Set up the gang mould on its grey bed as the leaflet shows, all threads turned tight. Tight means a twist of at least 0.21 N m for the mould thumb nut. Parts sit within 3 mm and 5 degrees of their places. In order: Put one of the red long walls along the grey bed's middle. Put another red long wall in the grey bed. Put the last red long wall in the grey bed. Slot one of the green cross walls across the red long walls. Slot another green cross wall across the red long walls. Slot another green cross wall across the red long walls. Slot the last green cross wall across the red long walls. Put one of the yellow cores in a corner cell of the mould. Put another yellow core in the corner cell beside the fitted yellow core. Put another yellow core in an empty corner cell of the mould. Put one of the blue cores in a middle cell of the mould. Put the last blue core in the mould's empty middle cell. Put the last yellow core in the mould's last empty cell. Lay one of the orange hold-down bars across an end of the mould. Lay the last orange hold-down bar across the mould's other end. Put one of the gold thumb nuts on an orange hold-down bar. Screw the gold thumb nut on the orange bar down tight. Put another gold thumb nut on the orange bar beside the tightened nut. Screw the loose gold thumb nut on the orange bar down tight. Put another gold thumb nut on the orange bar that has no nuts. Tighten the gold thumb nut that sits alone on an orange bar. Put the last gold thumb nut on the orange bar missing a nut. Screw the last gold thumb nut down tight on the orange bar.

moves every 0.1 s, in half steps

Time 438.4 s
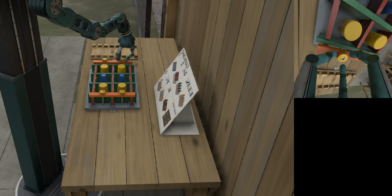C535 R471737680475597500403475497041t500471653i525514652m475514652e436669623

R500502503501396499500
R500500500501418499500
R500500500500446500500
R500500500500476500500
hold
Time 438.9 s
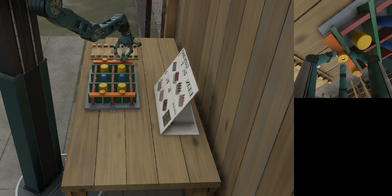C535 R471737680479597487418476448041t500471653i525514652m475514652e436670622

hold
hold
hold
R500502497
R498502496
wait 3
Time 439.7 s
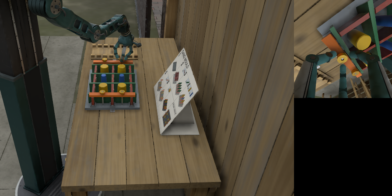C535 R471737680479597488418476448041t500471653i525514652m475514652e435671621

R500500500500502500500t500506500i496498500m505497500
R500500500500506500500t500512500i491495500m509495500
R500500500500512500500t500512500i491495501m510494500
R500500500500522500500t500503500i492495500m504497500
R500500497500542500500t500499499m500500499
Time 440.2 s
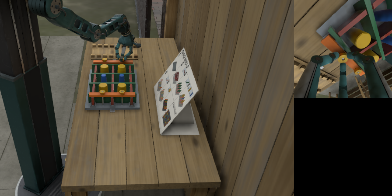C535 R471737680477597491412476460026t500478654i518510653m481511653e435671621

R498502496499562501500t500507497i495497497m506497497
R498502496499586501500t500512496i491495495m512493495
R497502497499606501500t500515494i489494493m514491493
R497502497499614499500t500515494i488493493m515491493
R496502496497614500500
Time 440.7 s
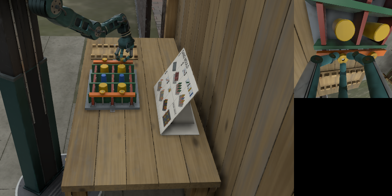C535 R471738679478597512414475544024t500480653i517510652m482510653e436668623

R494500497499614501500
R496500499499616501500
R496500499499616501500
R497500500499616501500
R496500502499614501500
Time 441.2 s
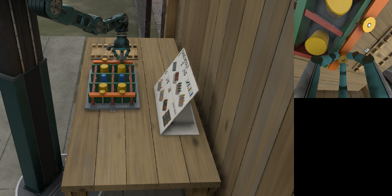C535 R471738679500597524498476597024t500480653i517510652m482510653e438663626

R496500502501614501500
R497500503501616501500
R499500501500616503500
R500500503500616503500m514490492
R500500503500616500500
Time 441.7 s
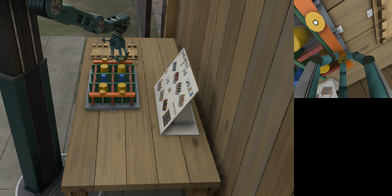C535 R470738680521597512585476548024t500480653i517510652m482510652e440661626

R500500503500614500500
R501500501501616501500m514491493
R503500503501616501500i487492493m514490492
R504500501500616500500m514491492
R504500501500616500500m514491493
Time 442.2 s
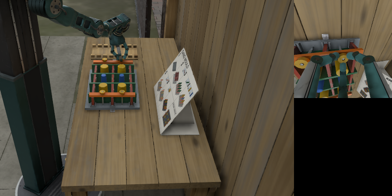C535 R470738680520597486582476449024t500480653i517510652m483510652e439666624

R504500498501616499500m513491493
R504500498501616499500
R504500498501612499500m513491493
R503500497500594500500i487492493m513491493
R503500497499570499500i487492493m513491493
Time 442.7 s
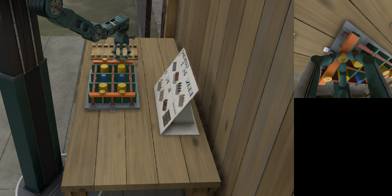C535 R471738680499597476504476403024t500480653i517510652m483510652e437670621

R500500497500540497500i487492493m513491493
Ri487492493m513491493
Ri487492493m513491493
Ri487492493m513491493
Rt500510496i490494495m510493495
R498500496500492500500t500503499i497498499m503498499
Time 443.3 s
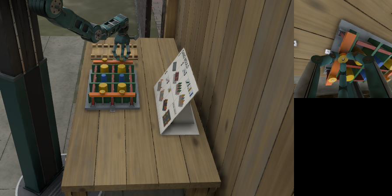C535 R471738680498597477494476403024t500480653i517510652m483510652e436671620

R498500496500482500500t500499500i501500500m499500500
R498500496499460499500t500499500m499501500
R497500497499436499500t500499500i501501500m498501500
R497498497501412499500t500498500i502501500m498501500
R499498499501394499500t500494499i505503499m495503500
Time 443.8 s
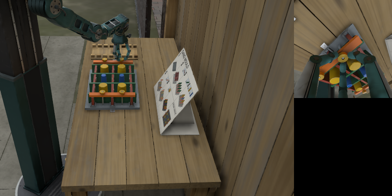C535 R470737680511597479546476415030t500476654i520512653m480511652e437670621

R499500499500386500500t500492499i507504500m495503500
R499498499500384500500t500495499i505503500
R500498497500384500500i502501500m497502500
R500498494500384500500t500502499
R498502490499384501500
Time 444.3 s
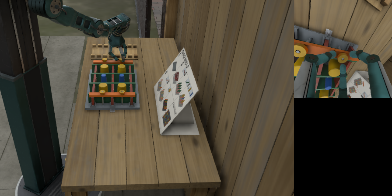C535 R470737680524597501597476502042t500471652i525515652m475514652e439666624

R501498493500384500500
R501498496500384500500
R501500499500386500500
R501500501500386500500
R501500499500384500500
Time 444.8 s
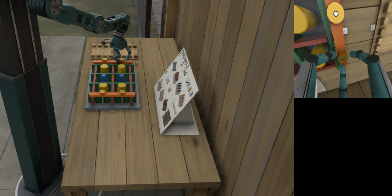C535 R471738679510597522545476586042t500471652i525515652m475515652e440661627

R501498499501382499500
R503498500501384499500
R501500501500384500500
R501500501500384500500
R501500501501386499500
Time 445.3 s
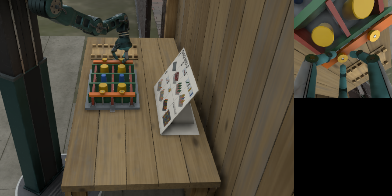C535 R471737679485597520444475579042t500471652i525515652m475515652e438664626

R501500501500384497500
R500500503500384497500
R500500503500384500500
R500500503500384500500
R500500503501388499500
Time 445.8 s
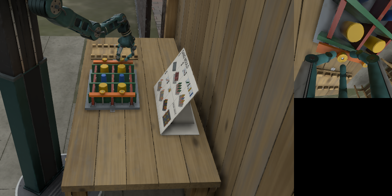C535 R471737680475597496404475487042t500471652i525515652m475515652e436669623

R499500501501408499500
R501500501501432499500
R501500499500462500500
R500500497501486501500
hold
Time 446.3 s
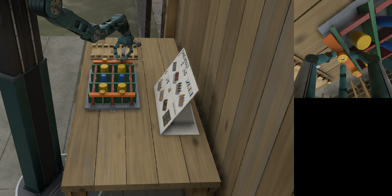C535 R471737680479597488418476447042t500471652i525515652m475515652e435671621

hold
R500500500500504500500t500502500i498499500m502499500
R500500500500508500500t500507500i493496500m507496500
R500498500500514500500t500511500i490494500m510494500
R500500500500522500500t500511500i490494500m510494500
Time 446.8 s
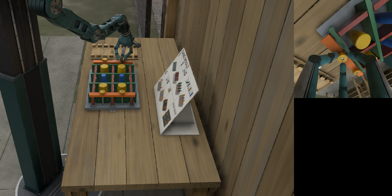C535 R471737680478597489414476454027t500478653i519511652m481511653e435671621

R500500500500540500500t500502499i497498498m504498498
R498500496499562501500t500504497i494497496m507496495
R498502496499586501500t500508495i489494493m512493492
R498502496497606500500m510494494
R498504496497614500500t500507497i498498499m503498499
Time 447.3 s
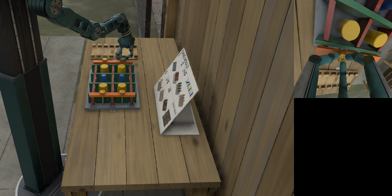C535 R471737680476597507406475525020t500478652i514508649m486508649e436669623

R498504496499614501500t500505498i498499500m503498500
R497504494499614501500t500506498i497498499m504498499
R497506494497616500500t500507497i496497498m505497498
R496506496497616500500t500508497i494497498m506496497
R496506496497616503500t500509496i493496497m507496497
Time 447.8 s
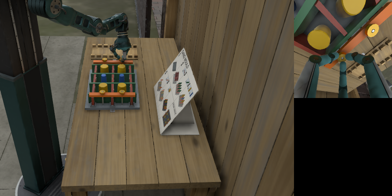C535 R471737680495597525477475594020t500478652i514508650m486508650e437664626

R494506497497616503500t500510496i492495496m508495496
R494506497497616503500
R496504499500614503500
R496504499500614503500
R496504502500616503500
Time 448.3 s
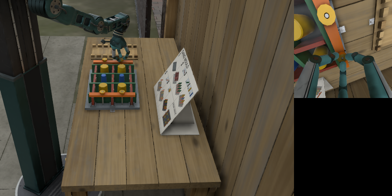C535 R471737680519597517572475565019t500479652i514508650m486508650e439662626

R496504502500616503500
R496504502500616503500
R497504503500616503500
R499504501502616504500
R500504503503616503500
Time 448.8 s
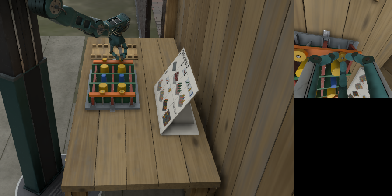C535 R471737680523597491591476467019t500479652i514508650m486508650e439665624

R500504503501616501500
R501504501501616501500
R501504501501616501500
R501504501503612500500
R501504501503594500500
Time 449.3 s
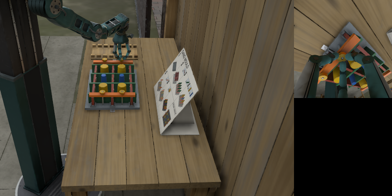C535 R471737680504597476517476405019t500479652i514508650m486508650e437670621

R501504501503570500500
R500504500501538499500
hold
R500504500500502500500
hold
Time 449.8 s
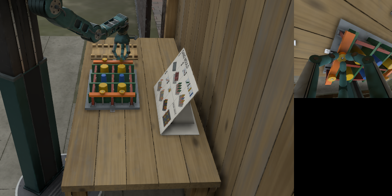C535 R471737680498597476493475403019t500479652i514508650m486508650e436671621

hold
R500496500t500508497i493496497m507496497
R500488500t500503499i498499499m502499499
R500488500t500499500i501500500m499500500
Rt500499500i501501500m498501500
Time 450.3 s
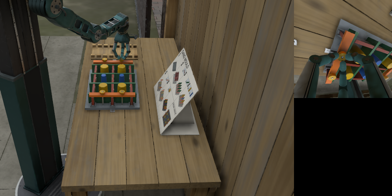C535 R471736680498597476493476403019t500478652i514508650m487508650e436671620

Rt500497500i503501500m497502500
Rt500497500i503502500m497502500
Rt500495500i506503501m494504501
Ri507504502m493504502
Rt500497500i507504502m493504502
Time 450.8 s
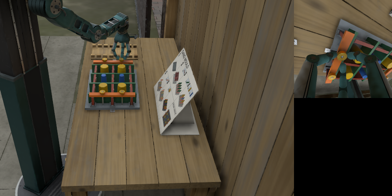C535 R471736680498597476493476403033t500473652i521512651m480512651e436671620

Rt500498500
R499500499i503502501m497502501
R499508499500498500500
R500514500500496500500
R500510500500492500500
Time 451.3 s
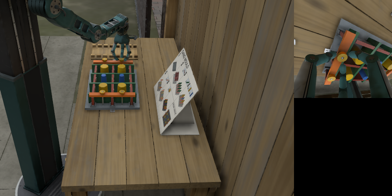C535 R471737680498597476495476403040t500471652i524514652m476514652e436671620

R501502501501484499500
R499500499500468500500
R497500500500450500500
R499498499500426500500
R497498497500406500500
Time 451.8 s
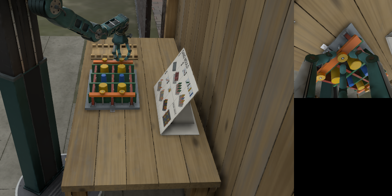C535 R471737680510597478541476412040t500471652i524514652m476514652e437670621

R497500497501394501500
R499500499501392501500
R499498499500394500500
R500498497500394500500
R500498497500392500500
